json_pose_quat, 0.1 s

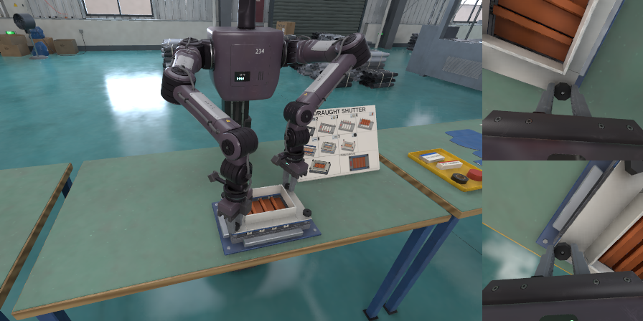R 616 -175 873, 0 0 -100, -66 75 0, 26. L 470 68 871, 0 0 -100, -96 -29 0, 26. Base. Camera 1129 -311 1449, -81 23 -54, 26 97 3
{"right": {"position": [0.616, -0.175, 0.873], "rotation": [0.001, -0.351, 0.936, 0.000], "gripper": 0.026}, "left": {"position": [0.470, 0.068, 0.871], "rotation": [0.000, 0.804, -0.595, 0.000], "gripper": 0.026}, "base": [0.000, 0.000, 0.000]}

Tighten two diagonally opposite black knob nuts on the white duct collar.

{"right": {"position": [0.616, -0.175, 0.872], "rotation": [0.000, -0.123, 0.992, 0.000], "gripper": 0.000}, "left": {"position": [0.469, 0.068, 0.872], "rotation": [0.001, 0.639, -0.769, 0.000], "gripper": 0.000}}
